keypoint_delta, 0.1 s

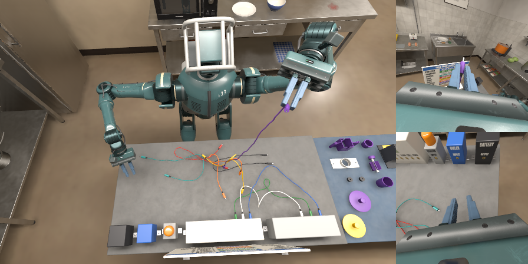R -360 983 270, 22 77 -60, -94 0 -35, 23. L 213 411 283, -47 23 -85, -88 -2 48, 11. Base. Camera 1159, -2 89 45, 100 2 0

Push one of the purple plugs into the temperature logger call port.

R500500500 L500461504513494491495494501
